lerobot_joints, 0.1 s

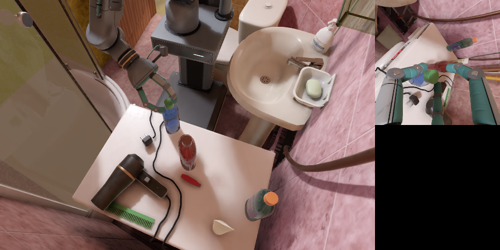R joints 8 30 118 -86 -67 117, 539 138 189, 23 79 -57, 91 3 42, 44, tips 0 -31 146, 24 14 146, -27 16 146. Torso joints 539. Camera 876 327 741, -44 -18 -88, -34 94 -2
{"j1.pos": 8.1, "j2.pos": 29.7, "j3.pos": 118.2, "j4.pos": -85.6, "j5.pos": -66.9, "j6.pos": 116.8, "grip.pos": 31, "thumb_x.pos": 0.0, "thumb_y.pos": -31.3, "thumb_z.pos": 146.3, "index_x.pos": 24.1, "index_y.pos": 14.3, "index_z.pos": 145.7, "middle_x.pos": -26.7, "middle_y.pos": 15.8, "middle_z.pos": 146.1, "t1.pos": 538.7}

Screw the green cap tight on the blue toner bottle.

{"j1.pos": 8.0, "j2.pos": 37.3, "j3.pos": 102.1, "j4.pos": -97.5, "j5.pos": -85.0, "j6.pos": 126.3, "grip.pos": 32, "thumb_x.pos": 0.0, "thumb_y.pos": -30.9, "thumb_z.pos": 146.4, "index_x.pos": 25.7, "index_y.pos": 15.5, "index_z.pos": 147.0, "middle_x.pos": -26.6, "middle_y.pos": 16.1, "middle_z.pos": 146.9, "t1.pos": 538.7}
